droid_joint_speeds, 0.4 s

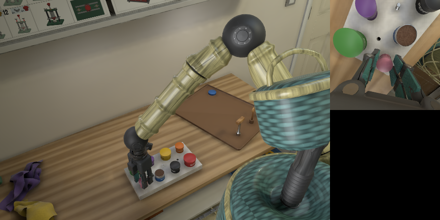R joints 140 -14 55 109 -38 -42 145, 477 272 68, 0 1 -100, -89 -45 0, 36. Torso joints 518. Camera -194 346 949, 75 -21 -63, -32 -94 -7

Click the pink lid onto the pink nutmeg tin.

[0.01, 0.02, 0.01, 0.01, 0.01, -0.01, -0.01, 0.56, 0.000]
